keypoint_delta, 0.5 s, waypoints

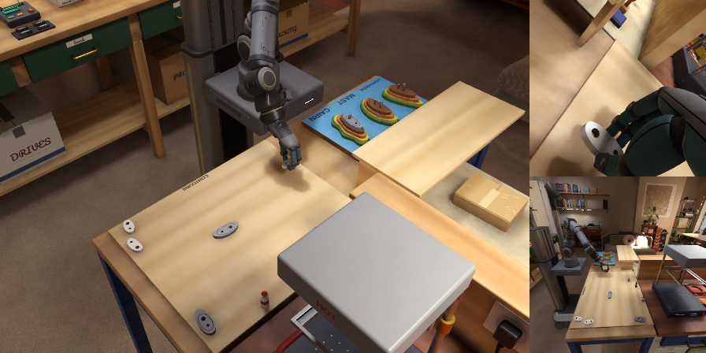R 43 865 968, 0 100 0, 54 0 -84, 17, tips 13 25 104, 18 55 105, 3 54 105. Base. Camera 916, -2 69 73, 100 2 0

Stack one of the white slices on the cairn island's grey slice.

R591442571500499475503499528t502518494i499488496m500494498
